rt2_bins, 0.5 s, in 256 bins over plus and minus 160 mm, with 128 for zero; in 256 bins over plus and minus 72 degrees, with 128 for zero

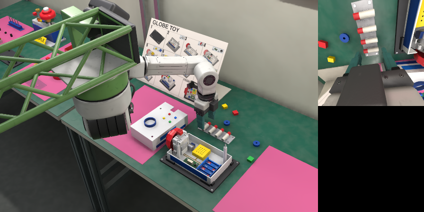R 807 133 40, 0 0 -100, -98 -18 0, 62. Base. Camera 25 -686 1068, 43 64 -64, 78 -62 -8

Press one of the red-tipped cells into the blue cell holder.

0 128 127 115 128 128 127 87 128 128 128
